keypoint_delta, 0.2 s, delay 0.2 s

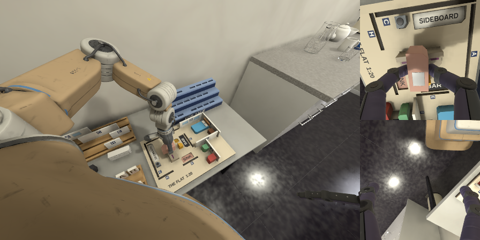R 391 383 12, 0 100 0, -88 0 48, 126, tips 0 -74 146, 0 74 147. L -60 559 275, 0 100 -1, -40 1 91, 23, tips 0 18 145, 0 -22 146. Base. Head 29 52. Camera 663, 0 79 62, 100 0 0

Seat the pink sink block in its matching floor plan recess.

R501500500499500499499500499t500500500i500500500 L587526483506499484498499513t500474487i500541477 B500500500 E499500
